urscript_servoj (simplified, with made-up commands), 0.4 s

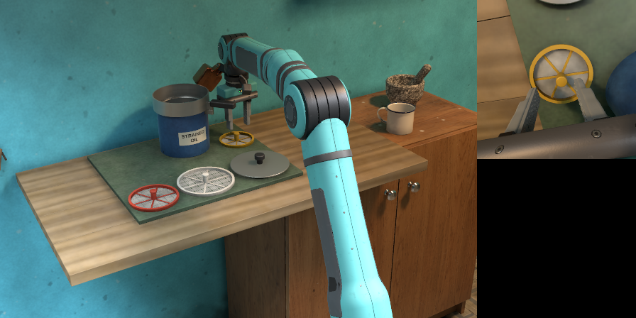R joints -10 26 72 0 82 -15, 898 150 69, 0 0 -100, -42 91 0, 49. Base. Camera -861 366 827, 89 -11 -44, -14 -99 -4
servoj([-0.1758, 0.4460, 1.2539, 0.0038, 1.4368, -0.2561])
rq_move(142)
set_base([0.000, 0.000, 0.0000])

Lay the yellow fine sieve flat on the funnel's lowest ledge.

servoj([-0.1759, 0.4488, 1.2968, 0.0039, 1.3910, -0.2564])
